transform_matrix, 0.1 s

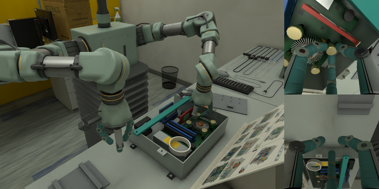R 490 -303 187, 0 0 -100, -87 49 0, 32, tips 0 -24 147, 21 12 147, -21 12 147. L 513 135 66, -9 14 -99, -90 41 14, 19, tips 0 18 148, 17 -8 146, -14 -8 146. Base. Camera 833 -525 587, -62 59 -51, 70 72 -2
right matrix: -0.489 -0.872 0.002 0.490 -0.872 0.489 0.001 -0.303 -0.002 -0.001 -1.000 0.187; gripper: 0.032; thumb: 0.000 -0.024 0.147; index: 0.021 0.012 0.147; middle: -0.021 0.012 0.147
left matrix: -0.426 -0.901 -0.086 0.513 -0.900 0.412 0.142 0.135 -0.093 0.138 -0.986 0.066; gripper: 0.019; thumb: 0.000 0.018 0.148; index: 0.017 -0.008 0.146; middle: -0.014 -0.008 0.146
base: 0.000 0.000 0.000

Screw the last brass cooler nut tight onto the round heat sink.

right matrix: -0.489 -0.872 0.002 0.491 -0.872 0.489 0.002 -0.303 -0.002 -0.001 -1.000 0.187
left matrix: -0.426 -0.900 -0.087 0.513 -0.900 0.411 0.147 0.135 -0.096 0.141 -0.985 0.065; gripper: 0.021; thumb: 0.000 0.020 0.147; index: 0.018 -0.009 0.146; middle: -0.015 -0.010 0.146
